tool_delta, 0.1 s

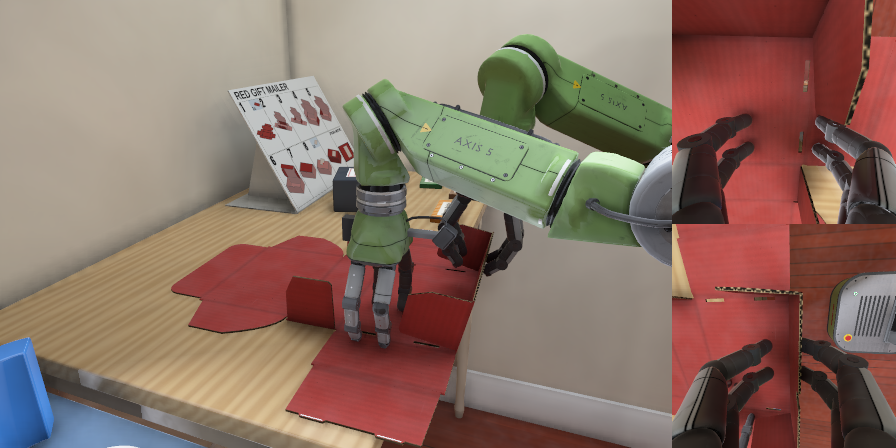R 189 295 642, -13 99 6, 92 14 -38, 26, tips 18 -20 146, 18 22 147, -18 22 147, -18 -20 146. L 47 339 561, -1 100 1, -38 0 -93, 70, tips 18 43 147, 18 -43 146, -18 -43 147, -18 43 146. Base. Camera 357, -1 35 94, 100 3 0

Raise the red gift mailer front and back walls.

R499495499495500501483i500493499m500493498r500500500 L503500511499501501504t500500500i500496501m500501500r500495501 B500500500
